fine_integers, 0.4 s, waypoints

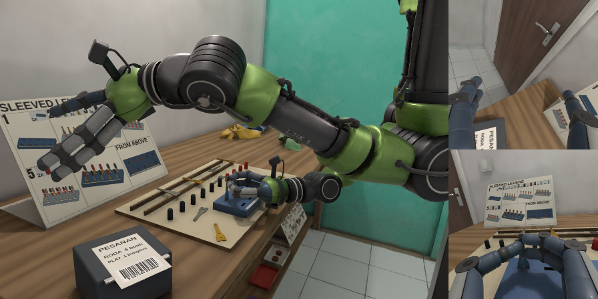R 435 87 76, 99 15 0, 15 -99 -1, 0, tips 0 -9 129, 12 7 130, -12 8 130. L 509 474 260, 65 57 -50, 75 -58 32, 126, tips 0 75 145, 12 -74 147, -12 -74 147. Base. Camera 109 739 364, 44 -86 -27, -88 -47 4
43484,8669,7635,-21361,-1605,-21398,0,0,-898,12923,1152,739,13046,-1151,751,13018,50909,47406,26035,-22107,-13481,-14699,12610,0,7516,14544,1152,-7405,14655,-1151,-7405,14655,0,0,0

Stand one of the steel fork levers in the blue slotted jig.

43501,8846,6814,-21487,-1969,-21402,11,0,-500,12654,1152,509,12931,-1151,496,12894,50919,47395,26036,-22111,-13477,-14688,12610,0,7520,14542,1151,-7410,14652,-1152,-7410,14652,16,-9,-3
